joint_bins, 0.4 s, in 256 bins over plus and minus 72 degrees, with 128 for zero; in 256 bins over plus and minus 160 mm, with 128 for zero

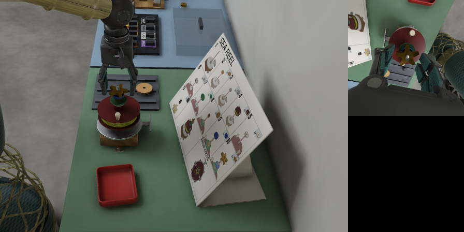R joints 159 3 40 104 -17 -63 120, 592 88 178, 0 -1 -100, -96 -28 0, 64. Torso joints 416. Camera 926 -758 881, -15 73 -67, 97 25 6

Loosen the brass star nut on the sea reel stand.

128 128 128 128 128 128 128 90 128
